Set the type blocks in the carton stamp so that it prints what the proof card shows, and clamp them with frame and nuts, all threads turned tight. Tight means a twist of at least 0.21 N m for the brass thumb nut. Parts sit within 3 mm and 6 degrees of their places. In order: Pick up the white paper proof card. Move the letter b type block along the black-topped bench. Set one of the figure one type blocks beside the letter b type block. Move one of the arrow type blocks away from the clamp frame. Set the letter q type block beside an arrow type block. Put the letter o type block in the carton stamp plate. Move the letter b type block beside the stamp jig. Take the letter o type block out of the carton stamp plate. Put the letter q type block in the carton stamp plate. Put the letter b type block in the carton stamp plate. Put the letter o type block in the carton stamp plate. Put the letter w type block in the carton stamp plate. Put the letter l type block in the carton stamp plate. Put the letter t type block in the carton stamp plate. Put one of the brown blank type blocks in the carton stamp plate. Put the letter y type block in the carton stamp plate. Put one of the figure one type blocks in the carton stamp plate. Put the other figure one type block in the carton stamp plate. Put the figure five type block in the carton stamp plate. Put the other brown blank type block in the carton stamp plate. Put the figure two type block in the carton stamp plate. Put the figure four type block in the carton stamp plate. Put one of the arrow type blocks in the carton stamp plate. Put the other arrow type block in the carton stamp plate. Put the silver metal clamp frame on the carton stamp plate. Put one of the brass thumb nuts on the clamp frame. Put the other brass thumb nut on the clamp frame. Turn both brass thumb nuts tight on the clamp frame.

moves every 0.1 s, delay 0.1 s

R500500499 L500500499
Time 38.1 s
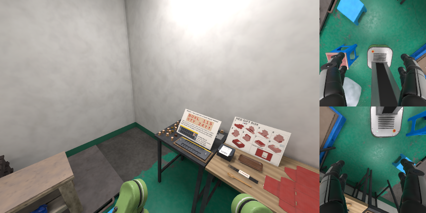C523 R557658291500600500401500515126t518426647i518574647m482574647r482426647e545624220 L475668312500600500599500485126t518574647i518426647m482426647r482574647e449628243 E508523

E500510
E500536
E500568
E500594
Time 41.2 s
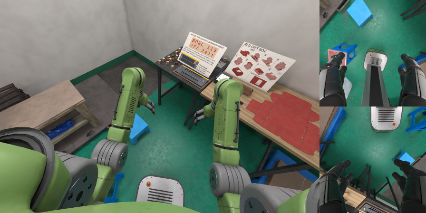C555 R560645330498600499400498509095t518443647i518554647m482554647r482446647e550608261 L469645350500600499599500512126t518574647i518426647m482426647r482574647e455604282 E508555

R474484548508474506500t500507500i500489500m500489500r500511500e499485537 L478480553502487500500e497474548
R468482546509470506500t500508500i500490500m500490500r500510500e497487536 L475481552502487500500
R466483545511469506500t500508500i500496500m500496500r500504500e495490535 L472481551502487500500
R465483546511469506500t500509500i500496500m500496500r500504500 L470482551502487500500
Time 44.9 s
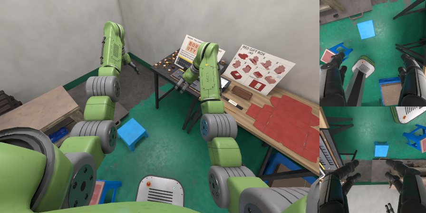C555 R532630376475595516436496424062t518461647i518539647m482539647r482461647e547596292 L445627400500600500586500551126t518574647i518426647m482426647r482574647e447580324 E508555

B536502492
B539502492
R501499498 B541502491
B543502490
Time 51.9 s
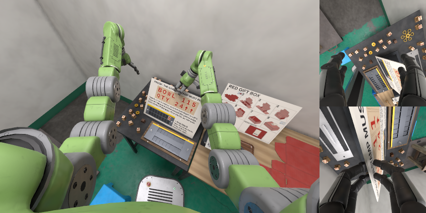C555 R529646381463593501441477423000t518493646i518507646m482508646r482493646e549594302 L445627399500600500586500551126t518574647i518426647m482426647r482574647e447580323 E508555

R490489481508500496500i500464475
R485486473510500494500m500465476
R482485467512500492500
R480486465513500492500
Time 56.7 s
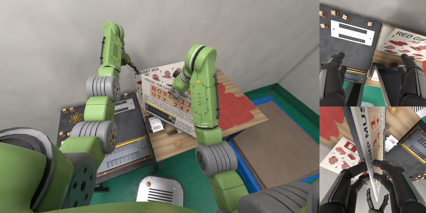C555 R520611349483593533437515424000t518493646i518507646m482507646r482493646e542600268 L444627398500600500585500552126t518572647i518428647m482428647r482572647e446581322 E508555

R553497503501513499500e515500502 L483500481500496500500t500490500i500511500m500511500r500489500
R564497503500516499500 L481501479500495500500t500493500i500511500m500511500r500489500
R571498501500518499500 L481501479500495500500t500494500i500511500m500511500r500489500
R574498496501518499500 L481501480499495500500t500495500i500511500m500511500r500489500
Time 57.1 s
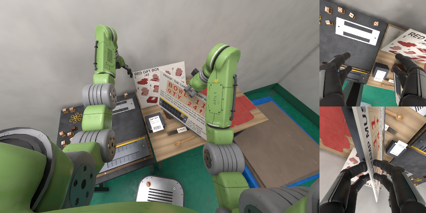C555 R545612351490593535423515438000t518493646i518507646m482507646r482493646e550601268 L436628391500600501582499558100t518559647i518443647m482443647r482557647e442586315 E508555

R574498491501518499500 L481500481499496500500t500494500i500511500m500511500r500489500
R574498486500519499500m500466478r500537472 L480500481499496501500t500493500i500511500m500511500r500489500
R573497482500519499500 L480501480499495501500t500492500i500511500m500511500r500489500
R570497476500519499500 L479501480500495500500t500492500i500512500m500512500r500488500
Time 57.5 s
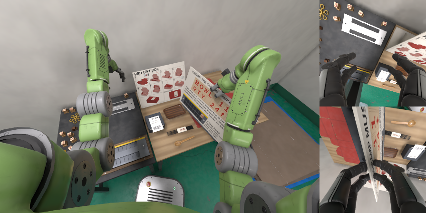C555 R578612347500593537409515462000t518493645i518507646m482507646r482493646e559601266 L427629384500600500577500563079t518551647i518456647m482456647r482544647e438588309 E508555

R569498471500519499500e511501497 L480501480500496500500t500491500i500512500m500512500r500488500e492499487
R567498466500519499500 L479501480499496500500t500491500i500511500m500511500r500489500
R565498462500519499500 L480501480499495500500t500491500i500505500m500505500r500495500
R562498457500519499500 L480501480499495500500t500489500i500505500m500505500r500495500
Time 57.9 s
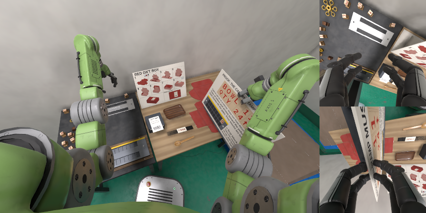C555 R604613336509593536402515486000t518493645i518507646m482507646r482493646e566602263 L418630377500600501574500568058t518542647i518467647m482467647r482533647e435589304 E508555

R558497453500519498500 L480500481500495500500t500495500i500502500m500502500r500498500
R554498449500519498500 L479501481500495500500t500493499i500514497m500514497r500486497
R551498446499519499500 L479501481499496500500t500497500i500501500m500501500r500499500
R547497442499519499500 L479501481499496500500t500495499i500504499m500504499r500496499
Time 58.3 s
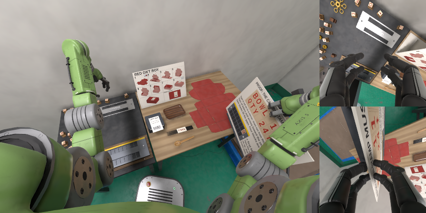C555 R633613313520593532403515517000t518493645i518507646m482507646r482493646e575603255 L408631368500600500567500574039t518532647i518476646m482476646r482524646e431591297 E508555

R543497439500518499500 L481501483500496500500t500497500i500494501m500494501r500506501
R539498436500518499500 L485501486500497500500
R535497434499519499500 L489501490500498500500
R529497432499519499500 L494500494
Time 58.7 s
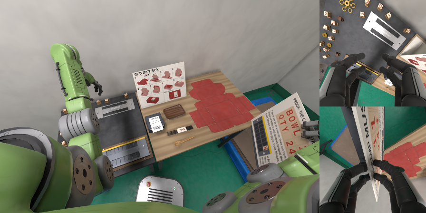C555 R652613287527593525411514543000t518493645i518507646m482507646r482493646e580603246 L401631362500600500564500577039t518528646i518473646m482473646r482527646e429592294 E508555

R524497429499519499500
R519498428499519499500 L499500499
R515497427499519499500
R509497426499518499500
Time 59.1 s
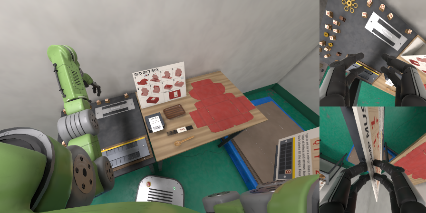C555 R662613256533593516427514567000t518493645i518507646m482507646r482493646e582603237 L400631361500600500563500577040t518528646i518472647m482472647r482528647e429592294 E508555

R504497425499518500500
R498498426499518500500
R494498430499518500500
R493498440498516500500
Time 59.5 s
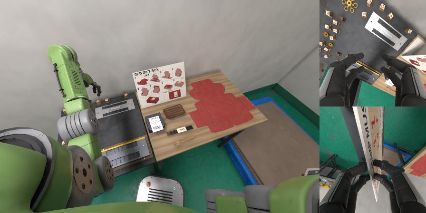C555 R663613223536593507447514584000t518493645i518507646m482507646r482494646e581603227 L400631362500600500563500577040t518528646i518472647m482472647r482528647e429592294 E508555

R493497451498512499500
R494498464499509499500
R496498476499506499500
R498497488499503500500
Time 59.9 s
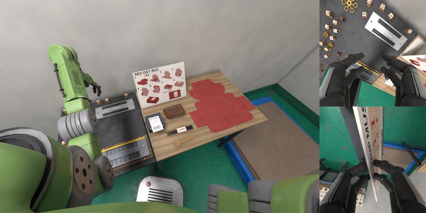C555 R661613204537593500462515591000t518493645i518507646m482507646r482494646e581604222 L400631362500600500563500577040t518528646i518472647m482472647r482528647e429592294 E508555

R498497495
hold
R498498500499500499500
hold
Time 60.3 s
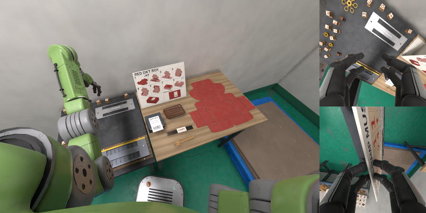C555 R661613202537593499464515592000t518493645i518507646m482507646r482494646e581603222 L400631362500600500563500577040t518528646i518472647m482472647r482528647e429592294 E508555

hold
hold
hold
L498500500
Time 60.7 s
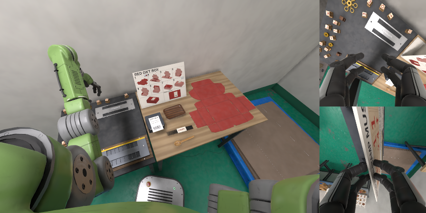C555 R661613202537593499464516592000t518493645i518507646m482507646r482494646e581604222 L400631362500600500563500577040t518528646i518472647m482472647r482528647e429592294 E508555

R497498498 L497501501
hold
R498497499
hold
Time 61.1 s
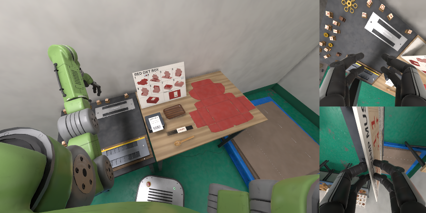C555 R660613202537593499464516592000t518493645i518507646m482507646r482494646e581604222 L400632362500600500563500577040t518528646i518472647m482472647r482528647e429592295 E508555

hold
L499500499500499500500
L497500498500499501500
L494501497499498502500
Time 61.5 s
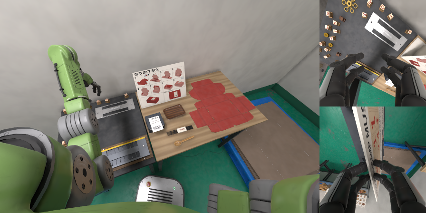C555 R660613202537593499464516592000t518493645i518507646m482507646r482494646e581604222 L400632362500600500563500578040t518528646i518472647m482472647r482528647e429592295 E508555

L490504496499496504500
L486505494499494506500
L481506491498492508500
L476507489498490510500
